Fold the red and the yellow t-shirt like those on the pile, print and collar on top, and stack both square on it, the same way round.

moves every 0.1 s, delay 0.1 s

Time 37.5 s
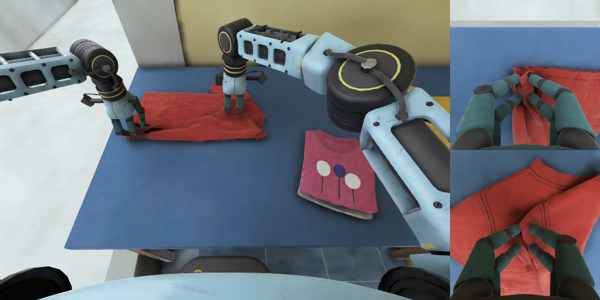C556 R505612367500600500499500400011t518487631i519514631m481514631r481486631e547544304 L431612345500600500500500600011t518513631i519486631m481488631r481514631e390538282 E500556

Rt500505500i500495500m500495500r500505500 Lt500495500i500505500m500506500r500495500
Rt500505500i500495500m500495500r500505500 Lt500495500i500505500m500506500r500495500
Rt500505500i500495500m500495500r500505500 Lt500494500i500505500m500506500r500495500
Rt500506500i500494500m500494500r500505500 Lt500494500i500506500m500506500r500494500
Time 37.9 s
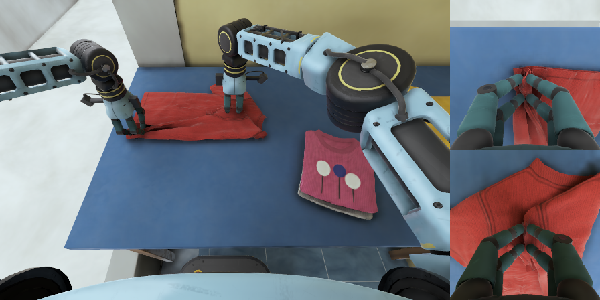C556 R505612367500600500499500400001t518492631i519510632m481508631r481492631e547544304 L431612345500600500500500600002t518508632i519490632m481493632r481510632e390538282 E500556

Rt500506499i500493499m500494500r500506500 Lt500493499i500507499m500507499r500493499
Rt500503499i500497499m500494500r500506500 Lt500497498i500503498m500504498r500494498
Rt500509496i500487494m500490495r500510495 Lt500485493i500521490m500521489r500479490
Rt500520489i500471483m500474483r500526483 Lt500475485i500536477m500535476r500465477
Rt500529481i500459469m500462469r500538469 Lt500468478i500544465m500544463r500456465
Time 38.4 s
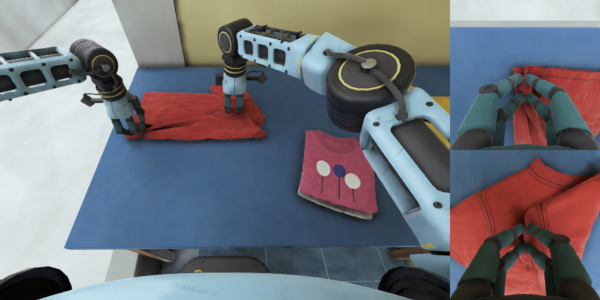C556 R505611367500600500499500400000t518493632i519510633m481505632r481495632e547544304 L431611345500600500500500600000t518506632i519490633m481494633r481509633e390538282 E500556

Rt500532478i500456464m500460465r500540465
Rm500460466r500539466
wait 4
R502495498 L500498499
R502490496 L500495499
R501486494 L500492499
R501483493 L501491498
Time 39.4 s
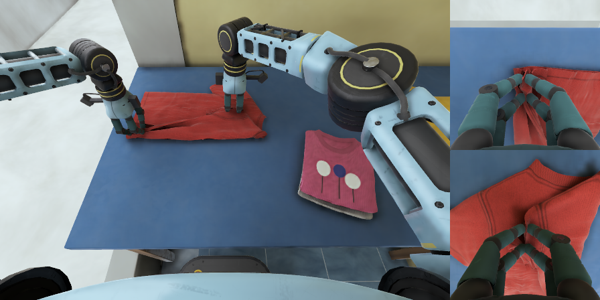C556 R505610367500600500499500400000t518494632i519510633m481505632r481496631e549542304 L431611345500600500500500600000t518506632i519490632m481494633r481509633e390538282 E500556

R501481490 L501490497
R501480488 L501489496
R501480486e512481497 L500488496
R501480483 L500488495
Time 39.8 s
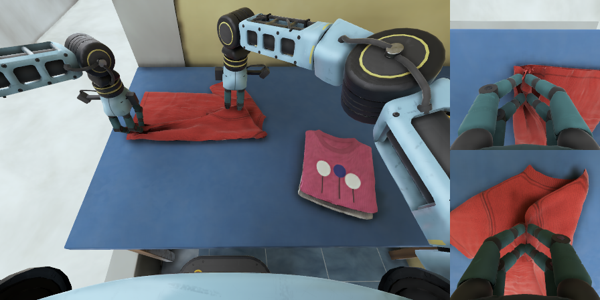C556 R505605364500600500499500400000t518494632i519510633m481505632r481496631e552538304 L431608344500600500500500600000t518506632i519490632m481494633r481509633e389537281 E500556

R501480481 L500487495
R501482479 L500488494
R501484477 L501488493499501501500
R502485476 L501488491
